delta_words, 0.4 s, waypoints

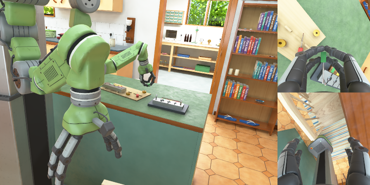R -92 308 370, 2 100 -1, -73 1 -69, 126, tips 18 -74 147, 18 74 147, -18 74 147, -18 -74 147. L 94 366 1252, 28 91 31, 92 -34 19, 0, tips 18 8 144, 18 -5 143, -18 -14 146, -18 13 146. Base. Camera 474, 3 33 94, 100 -8 0

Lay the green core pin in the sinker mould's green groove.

R right 0 tipaway 0 L right 79 down 1 near 62 tipaway 12 cw 25 tipleft 14 open 6t500503501i500494503m500503499r500496499 B500500500
